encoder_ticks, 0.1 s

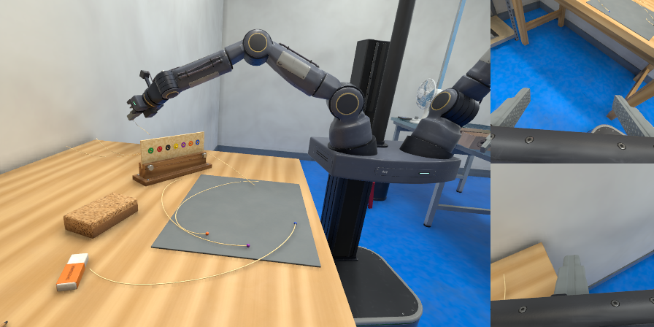R joints 106 45 24 53 -82 34 -96, -98 -932 894, -47 -67 -57, -82 57 0, 0. L joints -1 17 -5 128 66 35 57, 407 76 938, 32 -73 -60, -88 -46 10, 110. Torso joints 463. Camera 963 -636 1077, -94 12 -31, 11 99 7
3258,2565,2321,2648,1111,2435,956,0,2039,2239,1992,3506,2800,2444,2694,110,463

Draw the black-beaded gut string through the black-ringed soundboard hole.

3258,2566,2321,2648,1111,2435,956,0,2039,2239,1992,3506,2800,2444,2694,110,463
